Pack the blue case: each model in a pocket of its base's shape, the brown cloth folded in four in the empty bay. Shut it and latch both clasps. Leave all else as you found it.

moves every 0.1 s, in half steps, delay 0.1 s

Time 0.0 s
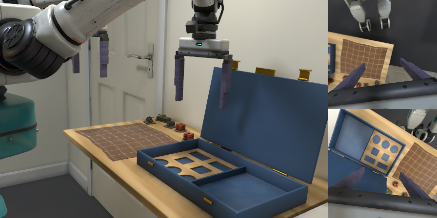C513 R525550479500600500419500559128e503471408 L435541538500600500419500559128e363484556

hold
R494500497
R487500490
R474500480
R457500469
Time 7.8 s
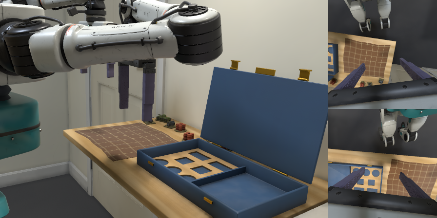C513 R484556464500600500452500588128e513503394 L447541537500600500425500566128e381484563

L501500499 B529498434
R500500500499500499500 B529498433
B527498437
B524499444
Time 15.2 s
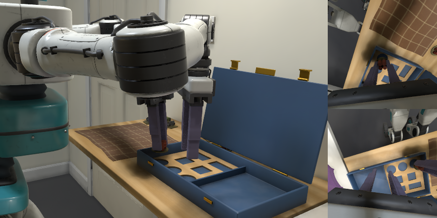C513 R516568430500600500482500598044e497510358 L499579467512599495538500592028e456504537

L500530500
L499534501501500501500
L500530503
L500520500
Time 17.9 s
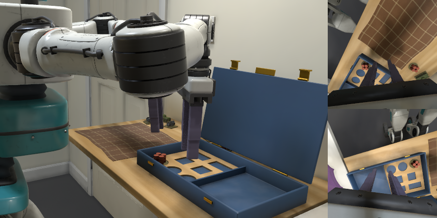C513 R516568430500600500482500598044e497510358 L495574497509599491517507598038e444501562

L486500599494480503500
L488500598494478506500
L488500598494478506500
L489500599494478503500
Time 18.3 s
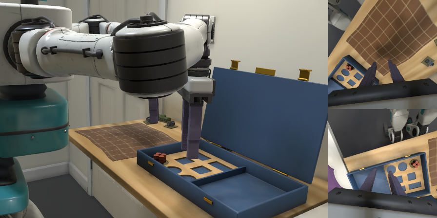C513 R516568430500600500482500598044e497510358 L492574519508599488501512599042e430504577

L489500599494478503500
L488500598496478504503
L488500598496480504500
L489500599493480504504e446504528
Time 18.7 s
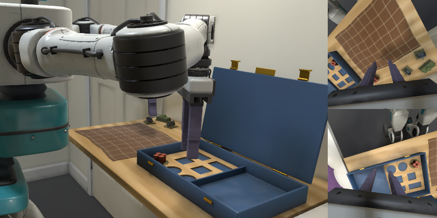C513 R516568430500600500482500598044e497510358 L490573541509598485484517597042e417506586

L489500599493478504500e452500523
L488498598496478504500
L488500598496480504500
L489506591494480503500
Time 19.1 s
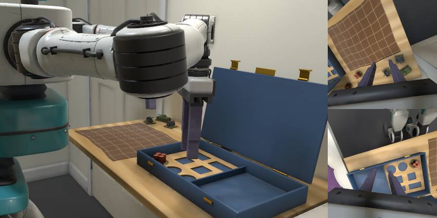C513 R516568430500600500482500598044e497510358 L487573563508598481468521592046e408507590

L492516576496484501500
L494522551499488501503
R500502500 L499524524
L499520507
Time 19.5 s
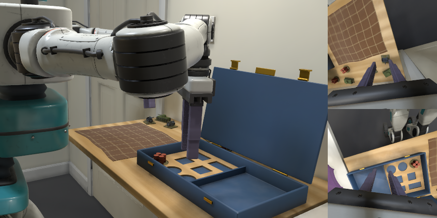C513 R516568430500600500482500598044e497510358 L486578574509597479459523588046e404510592

hold
hold
hold
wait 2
L500510500
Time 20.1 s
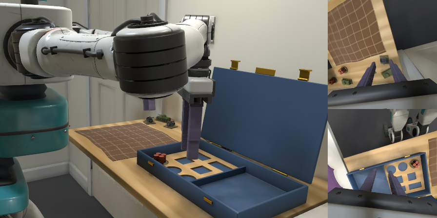C513 R516568430500600500482500598044e497510358 L485579575509597479459523589049e404510592

L501520499
L501532499
L503540497500498500500
L501534499
